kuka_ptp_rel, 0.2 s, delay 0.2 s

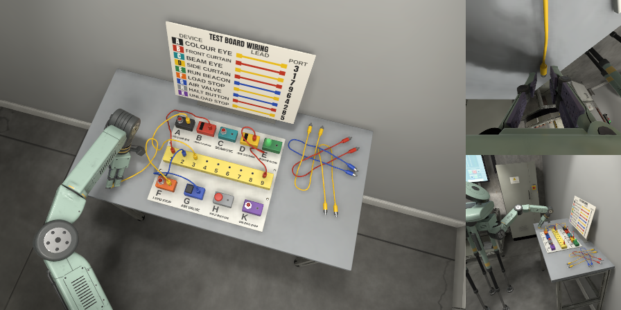R joints -60 113 114 67 69 113 45, 644 344 899, -55 15 -82, -60 -75 27, 24. Torso joints 602. Base. Camera 520 -164 2020, 31 15 -94, 42 -91 -1

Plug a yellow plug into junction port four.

PTP_REL {A1 -0.05, A2 -0.34, A3 0.07, A4 0.23, A5 -0.01, A6 -0.30, A7 -0.27}
